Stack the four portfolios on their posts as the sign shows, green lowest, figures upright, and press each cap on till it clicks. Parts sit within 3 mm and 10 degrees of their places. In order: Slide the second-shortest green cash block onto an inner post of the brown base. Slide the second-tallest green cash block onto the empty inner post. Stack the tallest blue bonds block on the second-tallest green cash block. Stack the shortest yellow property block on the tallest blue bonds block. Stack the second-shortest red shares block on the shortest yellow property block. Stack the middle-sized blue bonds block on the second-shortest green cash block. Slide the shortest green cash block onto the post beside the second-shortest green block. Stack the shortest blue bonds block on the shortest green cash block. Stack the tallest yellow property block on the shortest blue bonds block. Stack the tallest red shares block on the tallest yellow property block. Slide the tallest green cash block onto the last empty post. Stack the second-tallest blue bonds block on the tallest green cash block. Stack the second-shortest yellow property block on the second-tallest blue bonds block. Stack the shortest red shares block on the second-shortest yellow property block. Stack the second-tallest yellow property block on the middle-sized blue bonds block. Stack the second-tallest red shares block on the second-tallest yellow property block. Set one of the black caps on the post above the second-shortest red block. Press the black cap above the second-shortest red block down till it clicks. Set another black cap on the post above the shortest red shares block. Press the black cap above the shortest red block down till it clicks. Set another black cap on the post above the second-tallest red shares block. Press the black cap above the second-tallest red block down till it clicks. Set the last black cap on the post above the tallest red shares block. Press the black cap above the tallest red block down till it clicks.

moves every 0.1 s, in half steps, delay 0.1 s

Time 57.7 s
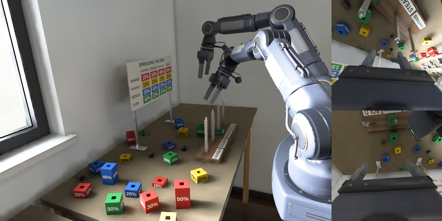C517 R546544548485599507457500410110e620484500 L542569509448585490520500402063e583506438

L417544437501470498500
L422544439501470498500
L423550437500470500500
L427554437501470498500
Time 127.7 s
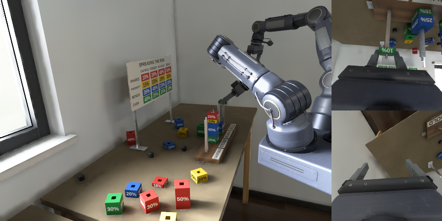C517 R631544611489599513424500435110e680483537 L573583553431564534456500410044e556510493

L502572496e503548528
L501576498e505550528
L499576497500500500500e506548527
L499576497e507550525
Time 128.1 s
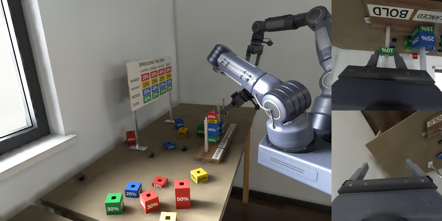C517 R631544611489599513424500435110e680483537 L573597553431564534456500410044e556517497

L499572497e510548522
L500564496e507546518
L500548496500500500519
L499526497
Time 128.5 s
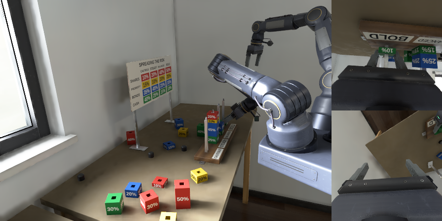C517 R631544611489599513424500435110e680483537 L573611553431564533456500410044e558527502

L499510497
hold
hold
hold
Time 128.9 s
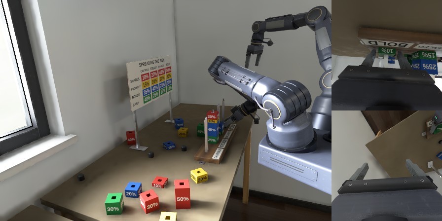C517 R631544611489599513424500435110e680483537 L573614553431564533456499410063e558530503

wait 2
L499466497501496498500
L500432496501492498500
L500404496499488497500
L500392496497484497500e493446475
